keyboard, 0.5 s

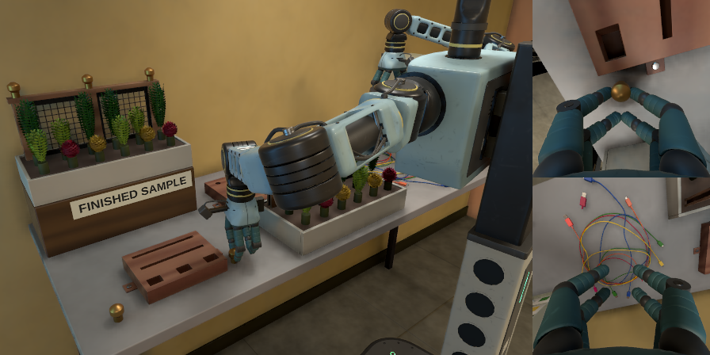R 392 303 1305, 0 100 -1, -93 0 -38, 30, tips 19 -23 131, 19 23 131, -19 23 131, -19 -24 131. L -53 525 767, 0 100 0, -35 0 94, 19, tips 18 17 131, 19 -18 131, -19 -7 127, -19 8 127. Base. Camera 552, 0 41 91, 100 0 0

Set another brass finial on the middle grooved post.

R> x1 L> r86 x15 index 0 2 0 middle 0 0 1
